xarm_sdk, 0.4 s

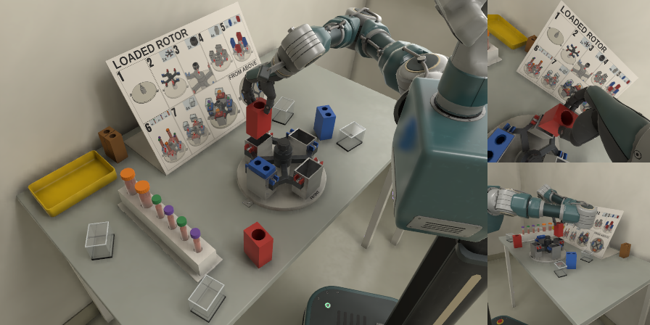R 412 -239 985, 0 -1 -100, 86 -51 0, 33, tips 15 22 124, 24 70 125, 7 70 125, -10 42 56, -22 42 51. Base. Camera 263 551 1583, 17 -69 -71, -97 -23 -1
arm.set_servo_cartesian([412.3, -238.7, 985.5, 179.7, 0.2, 59.4])
arm.set_gripper_position(295)
arm.move_thumb(15.3, 21.9, 124.2)
arm.move_index(23.9, 70.0, 125.4)
arm.move_middle(6.7, 70.4, 125.2)
arm.move_ring(-9.7, 42.4, 55.8)
arm.move_little(-22.2, 41.6, 50.7)
base.move(0.0, 0.0, 0.0)

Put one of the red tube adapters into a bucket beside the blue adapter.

arm.set_servo_cartesian([411.6, -239.6, 977.4, 179.9, 0.3, 59.4])
arm.set_gripper_position(165)
arm.move_thumb(17.8, 47.1, 117.2)
arm.move_index(22.4, 55.7, 121.5)
arm.move_middle(5.5, 57.3, 121.1)
arm.move_ring(-9.8, 42.6, 55.6)
arm.move_little(-21.9, 41.6, 50.6)
base.move(0.0, -0.1, 0.0)
